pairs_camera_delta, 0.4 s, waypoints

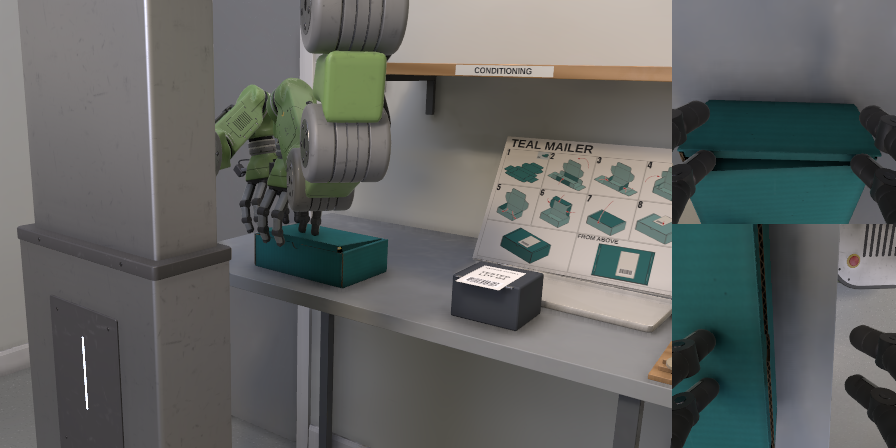R -88 17 1356, -2 97 23, -61 17 -77, 85, tips 18 -51 146, 18 50 147, -18 50 146, -18 -54 146. L -135 -5 1506, 15 99 8, 61 -16 77, 96, tips 18 56 147, 18 -56 147, -18 -56 147, -18 56 146. Base. Camera 1211, 2 -98 -22

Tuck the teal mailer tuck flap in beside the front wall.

R: position x=-3 y=+22 z=+1 rotation rx=-0.4 ry=+0.0 rz=+0.0 grip=+3 thumb thumb_x=+0 thumb_y=+0 thumb_z=+0 index index_x=+0 index_y=+1 index_z=+0 middle middle_x=+0 middle_y=+2 middle_z=+0 ring ring_x=+0 ring_y=+3 ring_z=+1 | L: position x=-2 y=+12 z=+0 rotation rx=-0.1 ry=-0.4 rz=+1.0 grip=-1 thumb thumb_x=+0 thumb_y=+0 thumb_z=+0 index index_x=+0 index_y=+0 index_z=+0 middle middle_x=+0 middle_y=+11 middle_z=+2 ring ring_x=+0 ring_y=-11 ring_z=+2 | base forward=+0 left=+0 turn_left=+0.0
